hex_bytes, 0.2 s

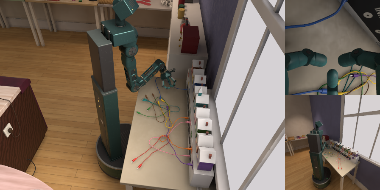R 262 1241 1454, 44 79 -43, -14 -42 -90, 21, tips 0 -19 137, 16 9 136, -16 9 137. Base. Camera 1309, 1 67 74, 100 -2 0

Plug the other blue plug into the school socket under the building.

6E0845745740702A44DB8800800800800800800800800800800800800
